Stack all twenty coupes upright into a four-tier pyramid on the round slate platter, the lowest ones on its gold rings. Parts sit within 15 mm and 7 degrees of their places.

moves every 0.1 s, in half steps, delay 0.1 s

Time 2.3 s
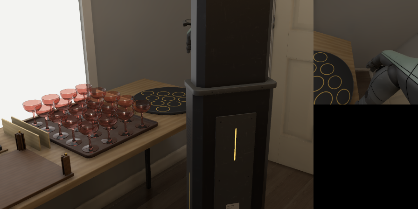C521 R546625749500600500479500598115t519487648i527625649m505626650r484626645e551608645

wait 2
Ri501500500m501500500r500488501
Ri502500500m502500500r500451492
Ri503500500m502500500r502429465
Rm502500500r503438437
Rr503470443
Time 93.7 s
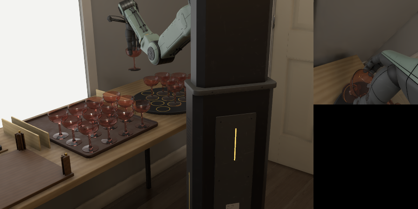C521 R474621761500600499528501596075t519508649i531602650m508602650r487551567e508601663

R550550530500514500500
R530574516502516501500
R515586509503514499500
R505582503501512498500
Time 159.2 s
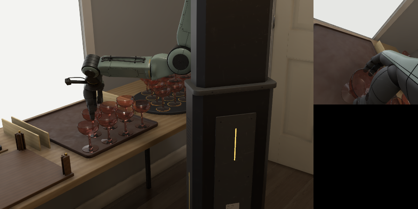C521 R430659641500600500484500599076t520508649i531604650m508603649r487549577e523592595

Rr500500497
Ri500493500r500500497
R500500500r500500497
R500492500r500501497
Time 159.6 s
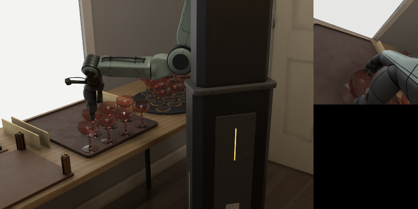C521 R430659641500600500484500599075t520508649i531603650m508602650r487549573e523592595

R500478500
R500458500t500513500r500501497
R502438501
R502418501
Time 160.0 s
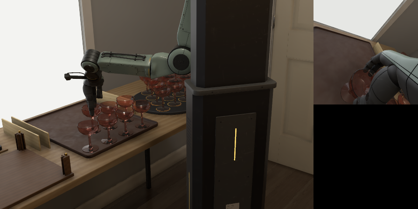C521 R430652641500600500484500599075t520508649i531603650m508602650r487550570e524592595

R501406503r500501498
R504404506
R510412516500498500500
R522430533
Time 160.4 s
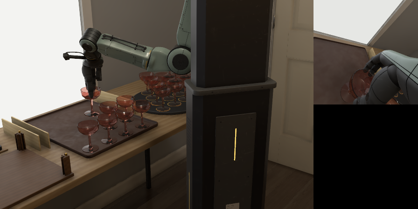C521 R431632642500600500484500599075t520508649i531603650m508602650r487551568e523592595

R535448547
R546466562
R555482575
R561490582500498500500
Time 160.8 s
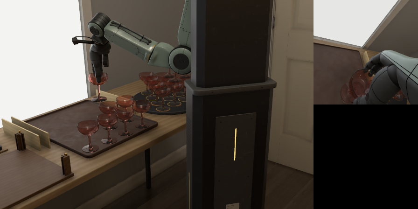C521 R441622656500600499483501599075t520508649i531603650m508602650r487551568e527593598

R562492584
R562494584
R562494584503500499500
R562496584
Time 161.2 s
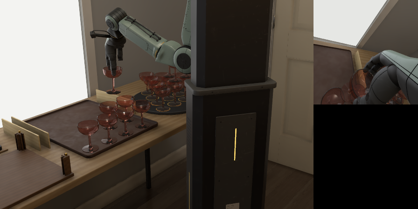C521 R453621673500600499482501598075t520508649i531603650m508602650r487551568e530593600

R563496583
R562494584
R562494584502498501500
R562496584
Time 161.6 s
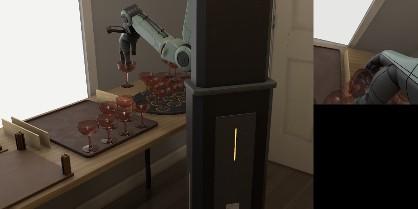C521 R469620694499600499481501598075t520508649i531603650m508602650r487551568e533593605

R563496583
R563494583
R562494584503500499500
R562494584
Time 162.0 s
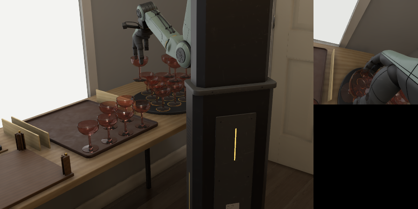C521 R481619711499600499480501598075t520508649i531603650m508602650r487551568e533592611

R563496583
R560500579501500498500
R554502574
R543506560
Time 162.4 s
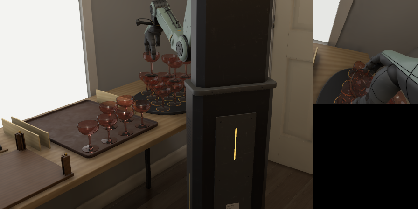C521 R496619731500600499480501598075t520508649i531603650m508602650r487551568e534588625

R532510544502498501500
R519510525
R510508511
R503506504
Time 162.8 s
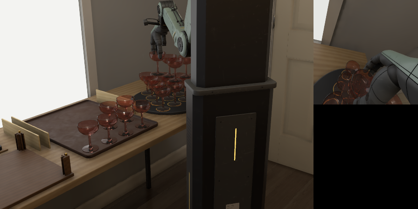C521 R501621738499600499479501598075t520508649i531603650m508602650r487551568e535586629

hold
hold
R498514499
R498528499
